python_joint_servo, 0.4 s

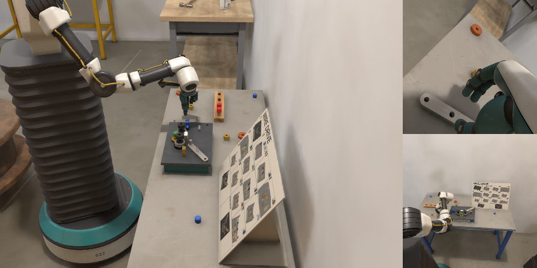R joints 23 20 80 55 -92 -72, 478 -276 868, 0 0 -100, 29 96 0, 33, tips 15 23 124, 24 71 125, 6 71 125, -10 40 66, -21 39 60. Torso joints 443. Base. Camera 89 -1609 1696, 27 78 -57, 94 -33 0
arm.servo_j([0.394, 0.358, 1.390, 0.960, -1.614, -1.250])
arm.gripper.move(0.033)
arm.move_thumb(0.015, 0.023, 0.124)
arm.move_index(0.024, 0.071, 0.125)
arm.move_middle(0.006, 0.071, 0.125)
arm.move_ring(-0.010, 0.040, 0.066)
arm.move_little(-0.021, 0.039, 0.060)
torso.move(0.443)
base.move(0.000, 0.000, 0.000)

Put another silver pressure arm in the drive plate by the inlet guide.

arm.servo_j([0.409, 0.344, 1.317, 0.943, -1.581, -1.299])
arm.move_ring(-0.010, 0.040, 0.065)
